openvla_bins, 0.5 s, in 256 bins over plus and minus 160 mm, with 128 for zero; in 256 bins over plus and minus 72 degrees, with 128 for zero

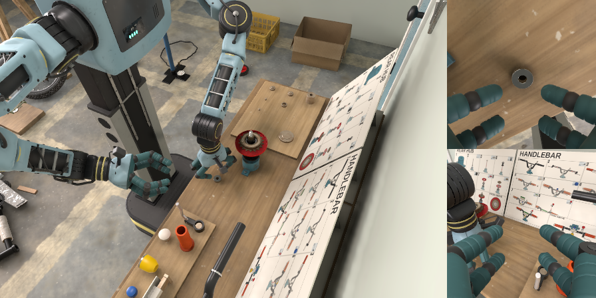R -151 69 832, 97 13 21, 2 80 -60, 39, tips 19 -28 131, 19 28 131, -19 28 131, -19 -28 131. L -29 74 1057, 7 60 80, -89 40 -23, 34, tips 19 25 110, 19 -25 110, -19 -25 110, -19 25 110. Base. Camera 905, -7 -60 -80

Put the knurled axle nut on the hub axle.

128 128 128 128 128 128 89 128 128 128 128 128 128 128 128 128 128 128 128 129 136 139 128 131 133 78 128 128 128 128 128 128 128 128 128 128 128 128 128 128 128
